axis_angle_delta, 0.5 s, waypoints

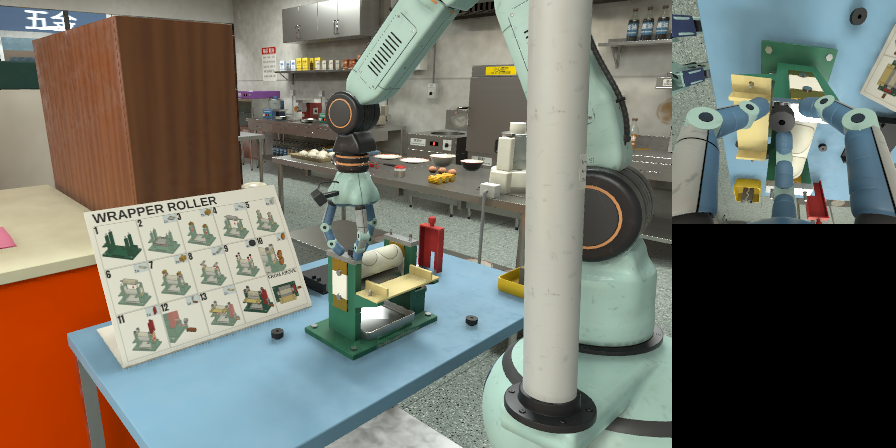R 384 76 199, 0 -1 -100, 92 -38 0, 33, tips 0 -24 146, 21 13 147, -21 12 146. Base. Camera -285 672 501, 74 -61 -27, -64 -77 0

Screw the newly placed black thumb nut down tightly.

position: 0.0 0.0 0.1; rotation: 0.00 0.00 1.00 64.1; gripper: 3.3; thumb: 0.0 0.0 0.0; index: 0.0 0.0 0.0; middle: 0.0 0.0 0.0
base: -0.1 0.0 0.0
